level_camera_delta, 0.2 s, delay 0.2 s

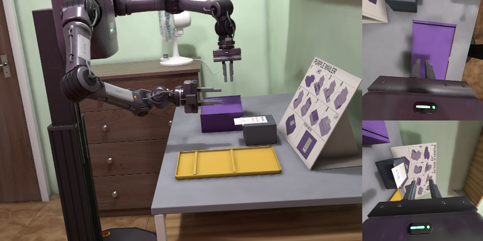R 97 394 1574, 100 5 -6, 5 -100 -1, 34. L 159 387 1819, -1 98 -21, -100 0 7, 12. Base. Camera 567, -3 29 96, 100 9 0

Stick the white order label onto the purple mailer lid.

R500539500 L500500500500500500500 B500500500
